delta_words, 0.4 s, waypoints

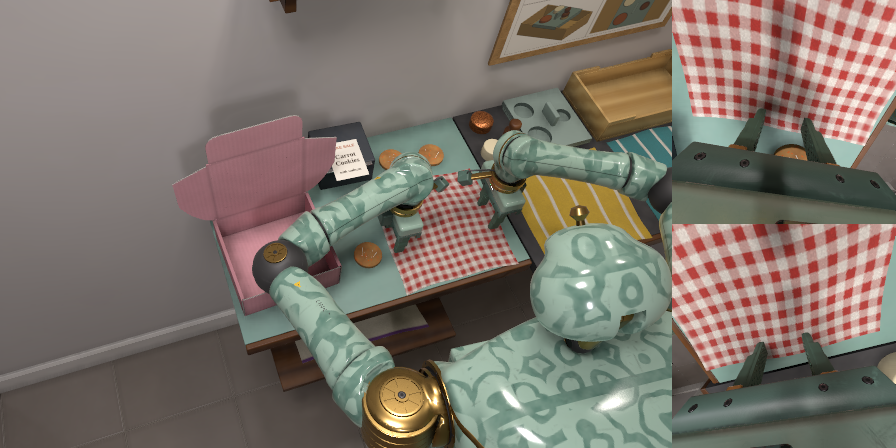R 389 1132 719, -1 100 1, -27 -1 96, 49. L 183 1132 657, -1 100 0, 28 0 -96, 50. Base. Camera 1145, 5 86 51, 100 -5 0

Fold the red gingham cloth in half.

R right 4 down 6 away 2 tipnear 1 ccw 1 close 12 L right 3 down 5 away 1 tipaway 0 close 10 B500500500
